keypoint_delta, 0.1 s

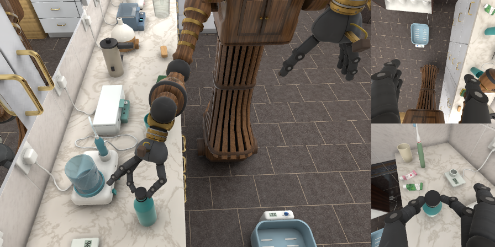R -127 662 323, -27 62 -74, -95 -7 29, 29, tips 0 -25 145, 23 86 141, 0 21 146, -23 92 138. L 308 373 489, 0 100 0, -100 0 -4, 126, tips 0 76 145, 23 -74 147, 0 -74 147, -23 -74 147. Camera 1699, 0 76 65, 100 0 0

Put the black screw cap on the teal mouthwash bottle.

R501500498486499504515501495t500504499i500500500m500494499r500501499 L501501499500499501500499501
